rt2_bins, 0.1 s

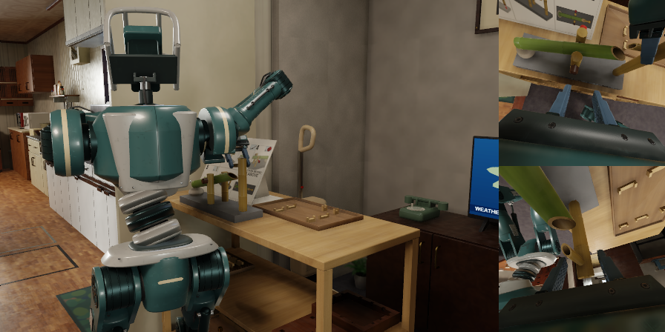R 250 -376 202, -68 2 -73, -2 -100 0, 56. L 343 -222 199, 8 -52 -85, -98 -22 4, 40. Base. Camera -1180 229 433, 90 -41 -15, -41 -91 -1

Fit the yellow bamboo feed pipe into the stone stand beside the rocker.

0 139 128 140 128 128 128 124 128 128 128 128 128 128 161 128 128 128
